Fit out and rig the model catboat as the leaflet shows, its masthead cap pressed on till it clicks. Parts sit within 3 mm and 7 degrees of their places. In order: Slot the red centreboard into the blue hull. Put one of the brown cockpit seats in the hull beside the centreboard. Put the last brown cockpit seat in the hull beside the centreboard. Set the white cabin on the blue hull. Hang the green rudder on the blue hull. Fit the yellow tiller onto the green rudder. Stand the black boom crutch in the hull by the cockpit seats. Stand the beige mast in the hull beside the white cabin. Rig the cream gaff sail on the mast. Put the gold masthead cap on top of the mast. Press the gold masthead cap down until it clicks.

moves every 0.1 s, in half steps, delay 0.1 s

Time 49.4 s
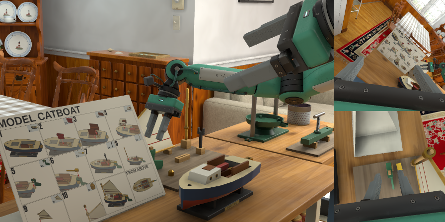C513 R490604599469587463424501565036e600563613 L525522420426543551533457584110e595562331

R491548481
R493534488
R495522492500500502500
R500510496
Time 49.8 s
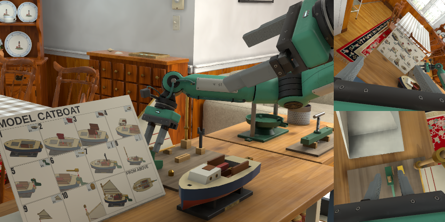C513 R488614595469588464425500566036e598566610 L524522420426543551533457584110e595561331

R502502498
R502498500
hold
R502498500500500500464
hold
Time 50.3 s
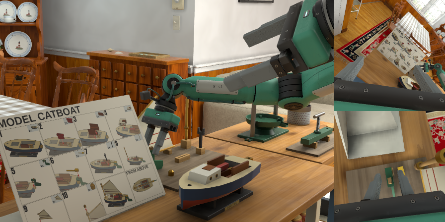C513 R488614595468588464425500566035e598567610 L525522420426543551533457584110e595562331

hold
hold
hold
hold
R502478500
